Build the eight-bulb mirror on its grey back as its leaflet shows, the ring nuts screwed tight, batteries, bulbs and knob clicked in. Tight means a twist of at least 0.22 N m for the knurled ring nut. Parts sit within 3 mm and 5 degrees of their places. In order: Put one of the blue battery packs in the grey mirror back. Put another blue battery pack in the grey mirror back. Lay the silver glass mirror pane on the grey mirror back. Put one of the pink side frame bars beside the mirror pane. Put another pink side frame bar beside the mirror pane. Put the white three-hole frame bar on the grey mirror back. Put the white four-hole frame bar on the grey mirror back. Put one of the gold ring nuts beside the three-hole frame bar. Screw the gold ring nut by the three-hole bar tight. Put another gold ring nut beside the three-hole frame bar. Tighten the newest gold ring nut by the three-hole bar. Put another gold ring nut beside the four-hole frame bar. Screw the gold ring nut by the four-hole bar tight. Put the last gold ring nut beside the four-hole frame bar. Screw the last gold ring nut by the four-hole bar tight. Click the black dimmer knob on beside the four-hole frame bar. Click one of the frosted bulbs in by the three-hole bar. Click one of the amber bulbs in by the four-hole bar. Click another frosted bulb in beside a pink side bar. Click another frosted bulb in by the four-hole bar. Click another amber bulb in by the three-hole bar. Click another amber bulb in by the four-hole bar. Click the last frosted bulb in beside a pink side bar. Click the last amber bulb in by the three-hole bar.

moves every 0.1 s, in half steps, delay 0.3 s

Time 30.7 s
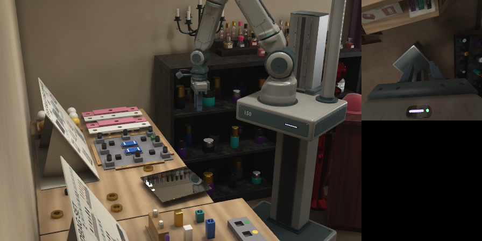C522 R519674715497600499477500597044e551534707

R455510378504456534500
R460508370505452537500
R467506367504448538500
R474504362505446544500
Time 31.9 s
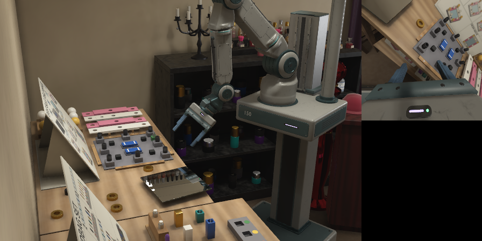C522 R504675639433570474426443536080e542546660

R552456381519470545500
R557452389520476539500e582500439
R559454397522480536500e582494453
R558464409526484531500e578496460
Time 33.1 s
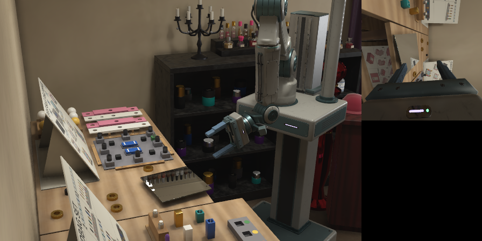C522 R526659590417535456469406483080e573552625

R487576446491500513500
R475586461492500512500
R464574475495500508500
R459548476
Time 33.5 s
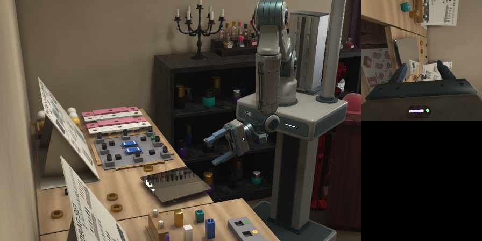C522 R525665583416529455474404486080e573558619

R459522479e473526497
R462508481
R477502488
hold
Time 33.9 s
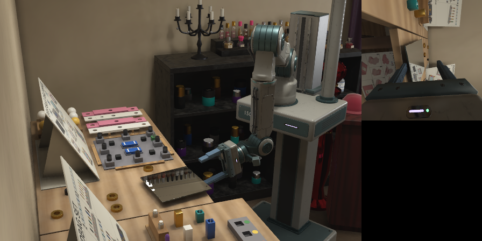C522 R518678577414524455479403489080e569576609

hold
hold
hold
R500500500500500500460
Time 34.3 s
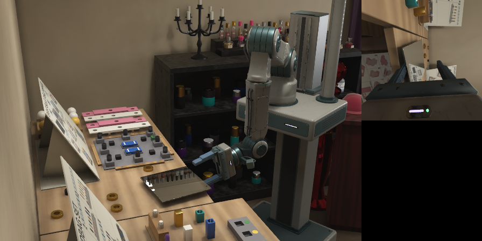C522 R514679575414524455479403489080e566578610

R500500500500500500460
R498498499500500500460
R498498499500500500461
hold
hold
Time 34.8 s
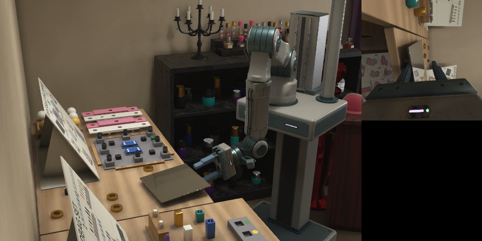C522 R514679575414524455478403489039e566577610

hold
hold
hold
R502478501
R498456506
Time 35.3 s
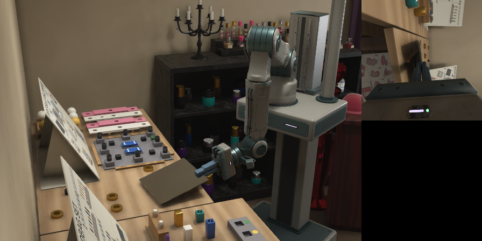C522 R514679575414524455478403489004e566577610

R482438529
R462440559500504504500
R443452585500506504500e469458542
R436466597500506504500e458472540
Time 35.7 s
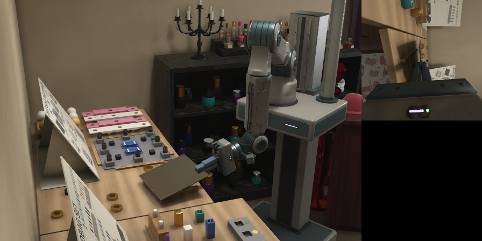C522 R514673576415525455477403489004e567573612

R431478603500506504500e450484537
R433484604498506503500
R433486604499506502500
R432490606501508503500
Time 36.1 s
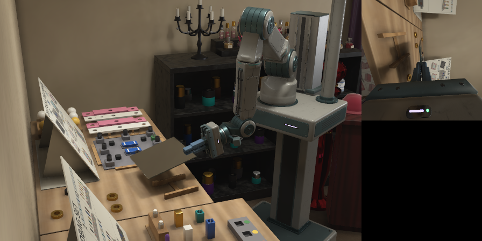C522 R503665593413524457478403490004e562564620

R432492606500508504500
R433494604500508504500e443508542
R434494607500506504500
R434494607500506504500
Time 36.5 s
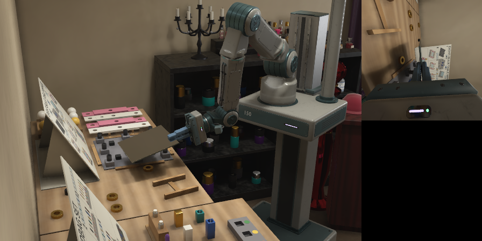C522 R489663614411523461478403491004e552562628

R438498600501506503500
R444498588501506503500
R464498556
R486498522
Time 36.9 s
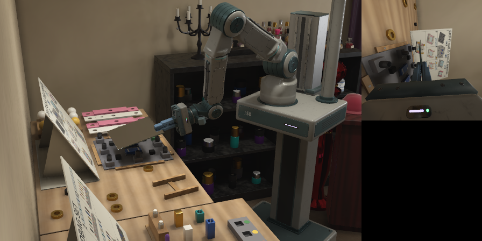C522 R476662635409522464479402493004e540564637

hold
hold
hold
hold
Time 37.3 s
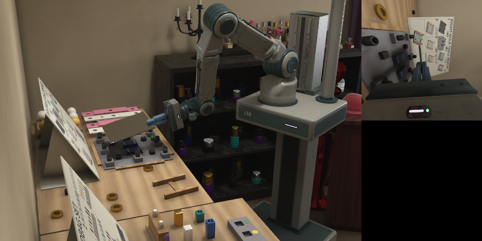C522 R470662644409522466479402493004e534566642

hold
R501496498
hold
hold
hold
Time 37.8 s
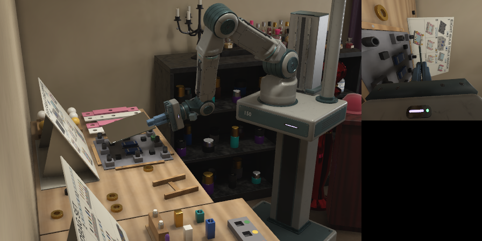C522 R470662644409522466479402493004e535566642

R506534502
R513566506
R513576506e460576489
R508558505e470556495
R505536503499500502500e481536497
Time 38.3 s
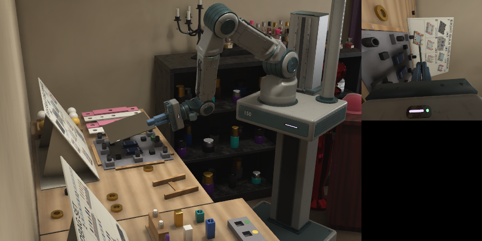C522 R470664644409522466480402493004e534567641

R500522500e490522494
R496508500e495508497
R496504500e498504496
Re499502497
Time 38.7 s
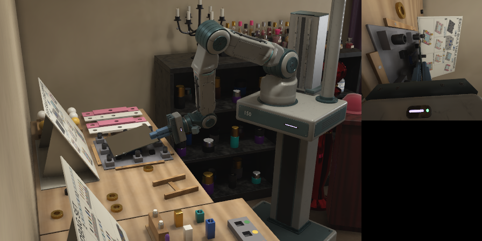C522 R472677645409522466479402493004e527580639

hold
hold
R498500499500498500515
hold
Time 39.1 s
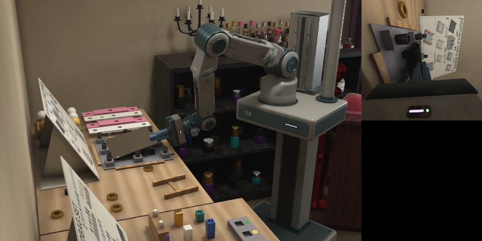C522 R472678645409522466479402493004e527582639

hold
R500500500500500500500
R500500500500500500516
hold
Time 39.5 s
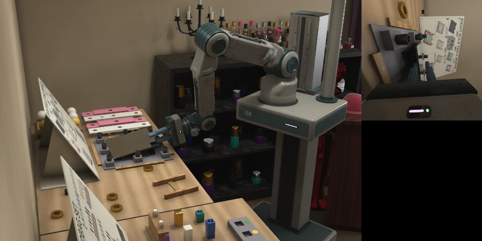C522 R471678645409522465479402493019e527582639

hold
hold
R499498502500500500516
hold
hold
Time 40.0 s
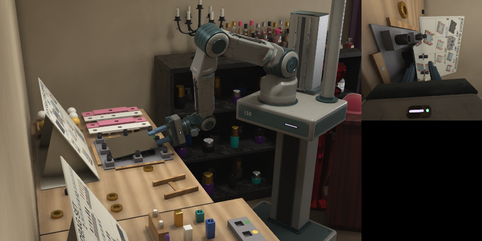C522 R471678644409522465479402493035e527582639

hold
R500500500500500500515
hold
hold
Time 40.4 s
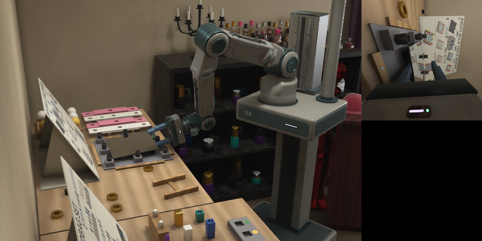C522 R471678645409522465479402493051e527582639

R498498499
R498498499500500500510
hold
hold
hold
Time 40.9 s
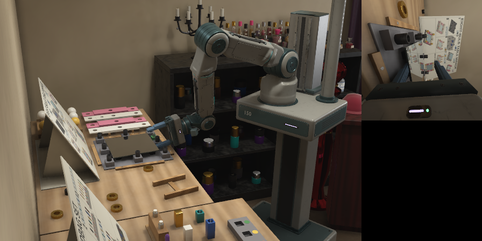C522 R471678645409522465479402493076e527582639

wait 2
R503500502
R509500504
R525500509
R537496512
R539474513
R530452509
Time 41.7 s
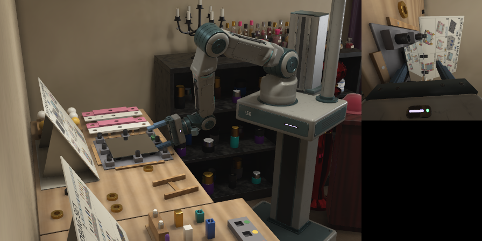C522 R472678645409522465479402493076e527582639

R517458506
hold
hold
hold
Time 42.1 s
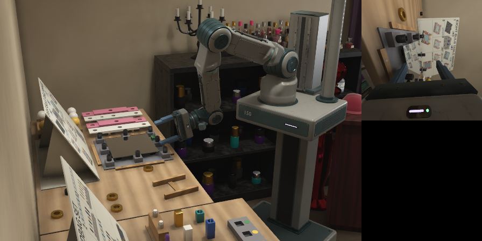C522 R479672647409522465479402493076e529578639

hold
hold
hold
hold
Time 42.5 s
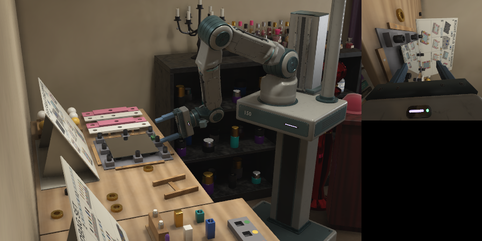C522 R479671648409522465479402493076e530575639

hold
R475494505491510485500
R448488514480520468486
R421486535473530454500
R408494555471536446500
R399504573471544441500
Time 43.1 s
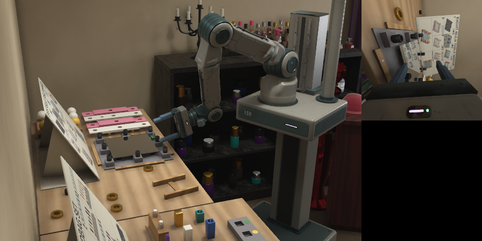C522 R476671648409527468473404498075e530574640

R402512587473552438500
R409516598476558437500
R420514606478562438500
R435510613479564439500
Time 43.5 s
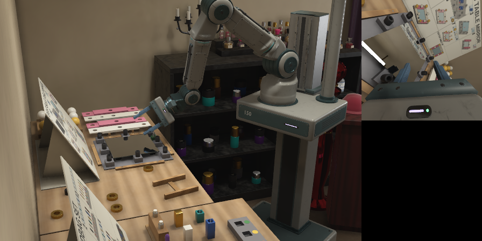C522 R458670659417554483444422528062e532557657

R447506616481564440500
R464502615480560442500
R478500609481556445500e459546571
R489496602480548449500e460554562
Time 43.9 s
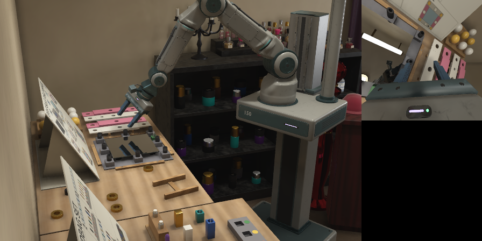C522 R442672681444583503438455564062e528554675

R498494592483540453500
R504494579485532460500
R507496564488524466500
R506498535494512480500
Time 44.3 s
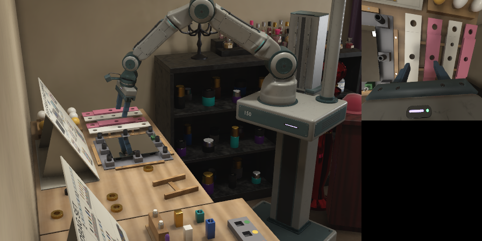C522 R437672702480598505456486589062e520562690

R503498514
hold
R500500500500500500500
hold
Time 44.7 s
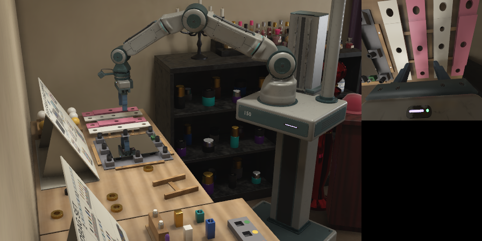C522 R438671713500600500467500595062e515572699

hold
R498534496
R494570494
R495588492
